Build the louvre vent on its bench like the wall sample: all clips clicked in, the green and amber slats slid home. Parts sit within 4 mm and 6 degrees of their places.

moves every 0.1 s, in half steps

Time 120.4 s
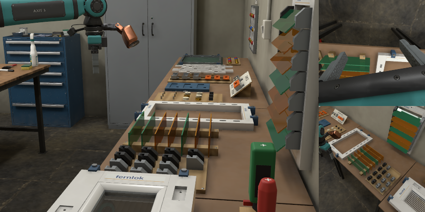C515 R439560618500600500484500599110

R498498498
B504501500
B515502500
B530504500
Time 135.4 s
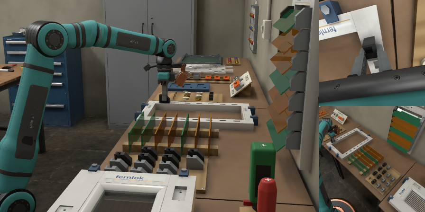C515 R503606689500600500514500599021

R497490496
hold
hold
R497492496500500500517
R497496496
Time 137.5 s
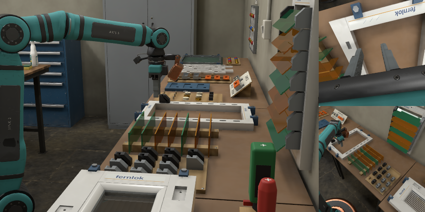C515 R494591643500600501514499599038

R475496366
R473496368
R473496368
R473498368
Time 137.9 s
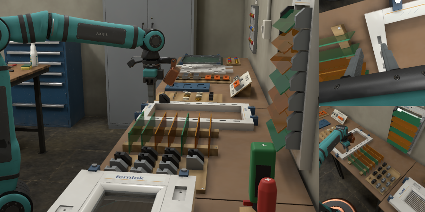C515 R490591622500600501514499599038

R475498366
R475498366
R475498366
R473498368
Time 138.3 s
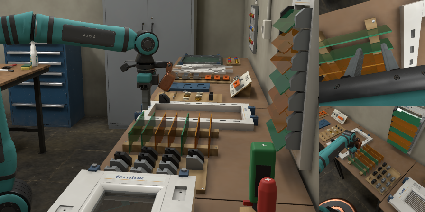C515 R485591596500600501514499599038

R473496368
R473496368
R475496368
R475498368
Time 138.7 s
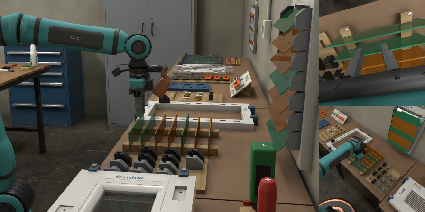C515 R481591573500600501514499599038

R475498366
R473498367
R475498366
R475498368
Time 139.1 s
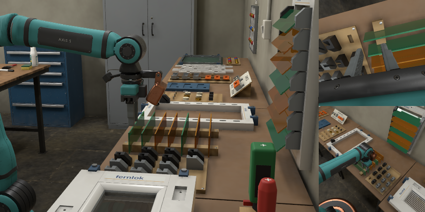C515 R476591550500600501514499599038

R475498368
R476500372
R478510388
R483524411
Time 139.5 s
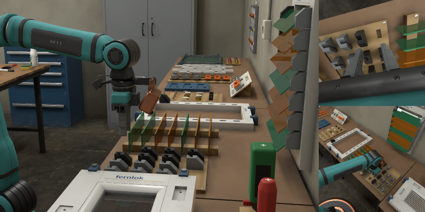C515 R472592528501600501514499599038

R490536445
R496536472
R497526490
hold
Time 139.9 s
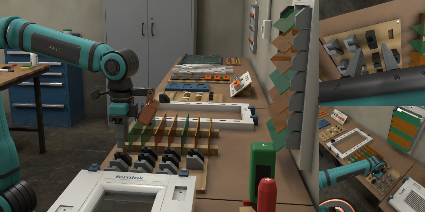C515 R471598523500600501514499599038

R498500500
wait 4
R498498502
hold
hold
R498498502
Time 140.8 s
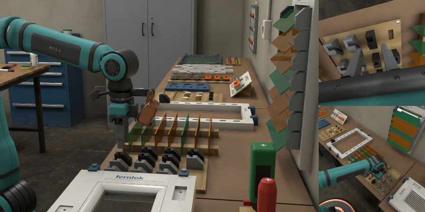C515 R471598523500600500514500599038

hold
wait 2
R498512500
R498526500
R498544502
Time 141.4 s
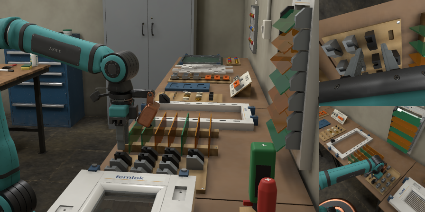C515 R471600523500600500514500599038

R496554503
R498552502
R498542500
R498524500
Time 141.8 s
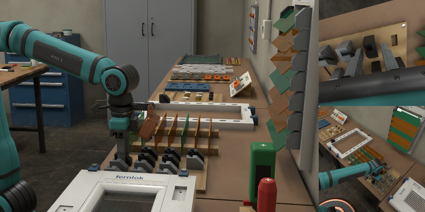C515 R471609523500600500514500599038

hold
hold
R498498502498500500462
hold
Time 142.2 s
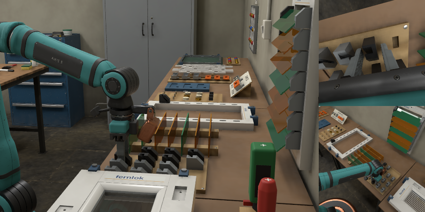C515 R471611523500600500514500599032

hold
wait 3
R498496500
R498488500
R498474500
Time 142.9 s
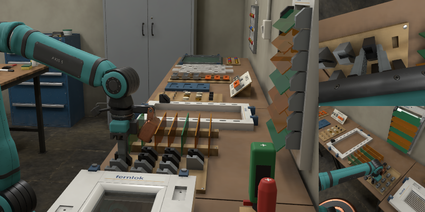C515 R471611524500600500514500599021

R498452500
R498430502
R501404508
R503394522
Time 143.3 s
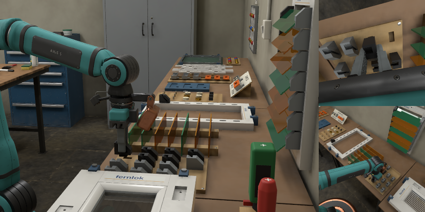C515 R471600524500600500514500599021

R511404551
R520430580
R528462607
R532484623502500500500
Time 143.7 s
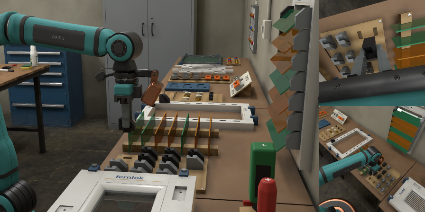C515 R474587533500600499514501599021

R533496631
R533500633
R535500630
R535500630
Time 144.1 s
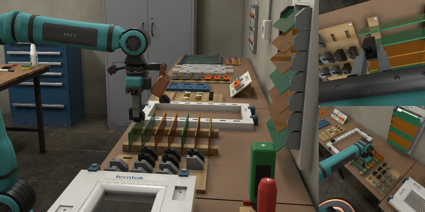C515 R481586558500600499514501599021

R535500632
R533500633
R533500633
R533500631
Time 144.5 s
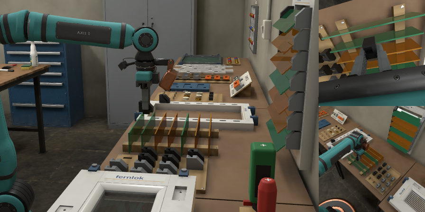C515 R487586581500600499514501599021

R533500631
R535500630
R535500632
R535500632
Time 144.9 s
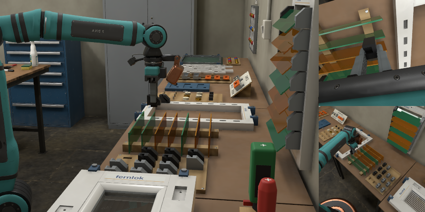C515 R493586604500600499514501599021

R533500633
R533500631
R533500631
R535500630
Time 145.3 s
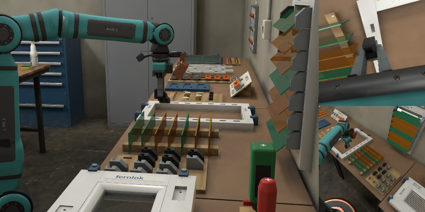C515 R499586628500600499514501599021

R535500630
R535500630
R535500630
R533500631
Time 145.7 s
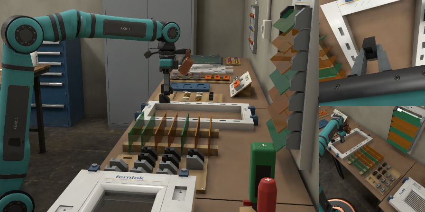C515 R506586651500600499514501599021

R533500629
R532500627
R534506622
R531520615
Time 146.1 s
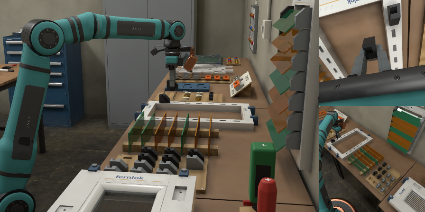C515 R512586674500600499514501599021

R523544592
R515564563
R507564531
R501550510
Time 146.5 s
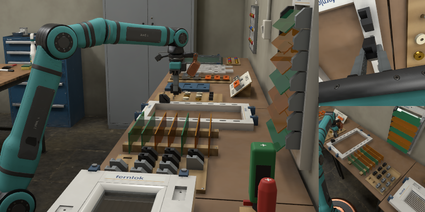C515 R515595687500600499514501599021

R500526500
hold
hold
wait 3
R497496496
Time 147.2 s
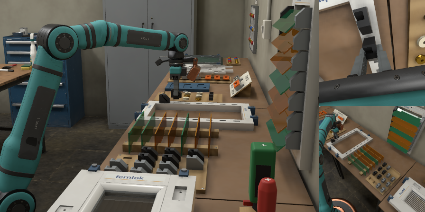C515 R516600688500600500514500599021

R497496494
hold
hold
hold
R499506496
